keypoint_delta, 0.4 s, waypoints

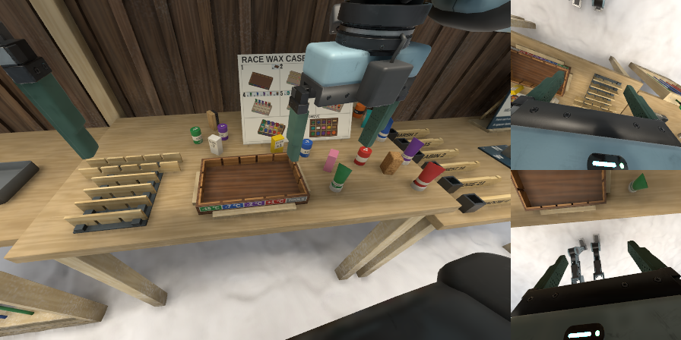R 111 160 214, 0 100 0, 96 0 27, 110. L -228 110 131, 0 100 0, -96 0 -27, 110. Base. Head -16 45. Camera 426, 0 71 71, 100 0 0

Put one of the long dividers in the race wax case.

B511497492
